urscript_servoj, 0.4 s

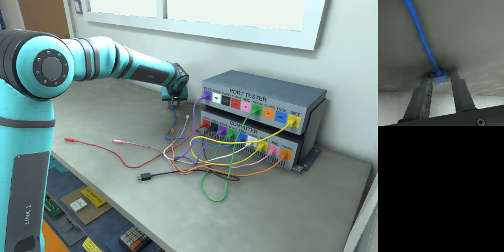R joints -12 16 95 35 39 -57, 882 259 16, 44 47 -77, -73 68 0, 27. Base. Camera 99 -491 465, 68 57 -46, 65 -76 1
servoj([-0.2107, 0.2817, 1.6603, 0.6123, 0.6892, -0.9900])
rq_move(193)
set_base([0.000, 0.000, 0.0000])

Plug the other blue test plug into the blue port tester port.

servoj([-0.2106, 0.2817, 1.6571, 0.6088, 0.6927, -0.9861])
rq_move(255)
set_base([0.000, 0.000, -0.0002])
